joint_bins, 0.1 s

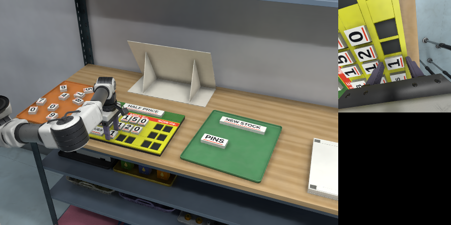R joints 70 106 -89 121 -76 83 110, 648 -61 915, 1 0 -100, -86 -51 -1, 60. Torso joints 592. Base. Camera 103 -1171 1801, 51 67 -55, 79 -61 -1

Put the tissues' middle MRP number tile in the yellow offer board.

128 128 128 128 128 128 128 139 128 128 128 128
